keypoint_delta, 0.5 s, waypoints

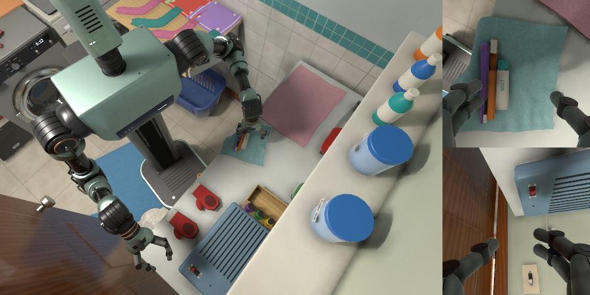R -208 939 -44, 49 64 -59, 76 0 64, 45, tips 0 -32 145, 12 31 146, -12 30 146. L 143 1107 503, 10 99 -3, 95 -10 -30, 89, tips 0 54 145, 12 -53 147, -12 -52 147. Base. Camera 2033, 0 93 37, 100 0 0

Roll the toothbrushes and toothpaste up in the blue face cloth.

R500500500497500497504500503t500500500i500500500m500501500 L488510484495507501476494507t500505500i500496500m500495500 B500500500
